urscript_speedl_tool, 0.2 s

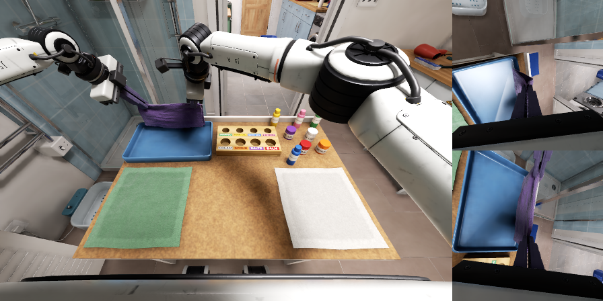R -124 326 508, -24 86 45, -3 -47 88, 4. L -315 326 504, 21 86 47, -2 -47 88, 4. Base. Head 0 50. Camera 472, 0 77 64, 100 0 0

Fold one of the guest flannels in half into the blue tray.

speedl(in_tool([0.000, 0.000, 0.000, -0.03, 0.00, -0.01]), a=5) # right
rq_move(254) # right
speedl(in_tool([0.000, 0.000, 0.000, 0.00, 0.00, 0.00]), a=5) # left
rq_move(255) # left
set_base([0.000, 0.000, 0.00])
set_head([0.00, 0.00])
